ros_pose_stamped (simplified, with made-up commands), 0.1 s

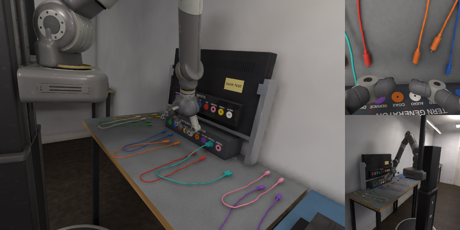R 504 39 93, 18 21 -96, -28 95 16, 17, tips 0 -21 158, 30 125 157, 0 19 160, -30 125 157. Base. Camera 93 -637 391, 43 85 -28, 90 -42 11
pose: {position: {x: 0.5039, y: 0.0387, z: 0.0934}, orientation: {x: -0.133, y: 0.981, z: 0.093, w: 0.103}}
gripper: {position: 0.0171}
thumb: {thumb_x: 0.0000, thumb_y: -0.0212, thumb_z: 0.1578}
index: {index_x: 0.0303, index_y: 0.1246, index_z: 0.1569}
middle: {middle_x: 0.0000, middle_y: 0.0192, middle_z: 0.1602}
ring: {ring_x: -0.0303, ring_y: 0.1246, ring_z: 0.1569}
base: {forward: 0.0000, left: 0.0000, turn_left: 0.000}

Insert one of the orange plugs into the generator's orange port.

pose: {position: {x: 0.4887, y: 0.0682, z: 0.0731}, orientation: {x: -0.129, y: 0.980, z: 0.106, w: 0.111}}
gripper: {position: 0.0170}
thumb: {thumb_x: 0.0000, thumb_y: -0.0213, thumb_z: 0.1577}
index: {index_x: 0.0303, index_y: 0.1248, index_z: 0.1568}
middle: {middle_x: 0.0000, middle_y: 0.0193, middle_z: 0.1601}
ring: {ring_x: -0.0303, ring_y: 0.1248, ring_z: 0.1568}
base: {forward: 0.0002, left: 0.0000, turn_left: 0.000}
